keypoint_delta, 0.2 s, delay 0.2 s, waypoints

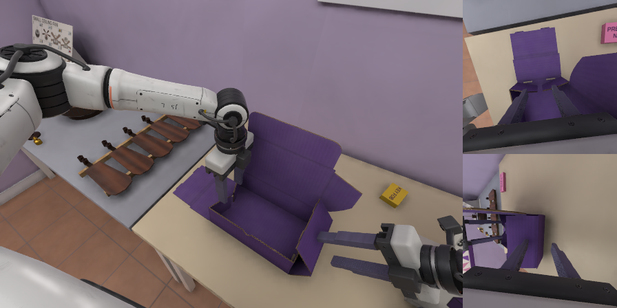R 224 496 186, -58 70 41, 51 71 -49, 61. L -2 487 346, 0 100 1, 56 0 83, 64. Base. Camera 571, 0 71 70, 100 0 0

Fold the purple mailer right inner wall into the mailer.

R469489521499500501505504495 L499508500504501501497500495 B500500500
